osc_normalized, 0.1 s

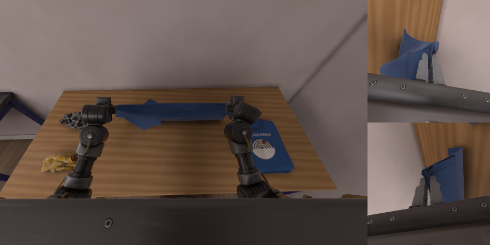R 606 -243 1072, 77 -5 -64, -64 -1 -77, 7. L 593 376 1072, 73 24 -64, 67 -5 74, 5. Base. Head 0 56. Camera 122 0 1628, 56 0 -83, 0 -100 0

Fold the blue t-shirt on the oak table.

[-0.056, 0.001, -0.039, 0.000, 0.016, 0.000, 0.85, -0.055, -0.001, -0.043, 0.006, 0.016, 0.000, 0.95, 0.000, 0.000, 0.000, 0.000, 0.000]
